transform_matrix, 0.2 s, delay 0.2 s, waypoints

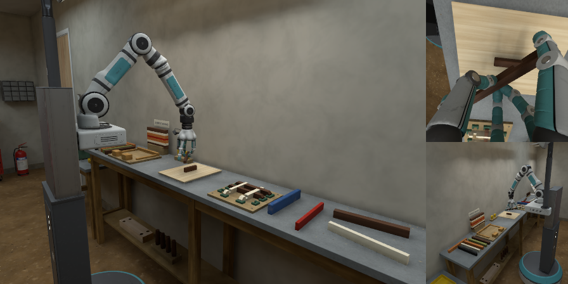R 527 -59 120, 0 0 -100, 76 -65 -1, 9, tips 0 -13 145, 89 -29 145, 7 11 145, -6 11 145, -92 -30 144. Base. Camera -272 -1279 484, 62 76 -19, 78 -63 1
matrix: 0.649 0.761 -0.005 0.527 0.761 -0.649 0.003 -0.059 -0.001 -0.005 -1.000 0.120; gripper: 0.009; thumb: 0.000 -0.013 0.145; index: 0.089 -0.029 0.145; middle: 0.007 0.011 0.145; ring: -0.006 0.011 0.145; little: -0.092 -0.030 0.144
base: 0.000 0.000 0.000

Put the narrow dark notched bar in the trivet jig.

matrix: 0.419 0.908 0.000 0.525 0.908 -0.419 -0.002 -0.173 -0.002 0.001 -1.000 0.120; gripper: 0.000; thumb: 0.000 0.009 0.129; index: 0.090 -0.029 0.145; middle: 0.001 -0.008 0.133; ring: 0.000 -0.008 0.132
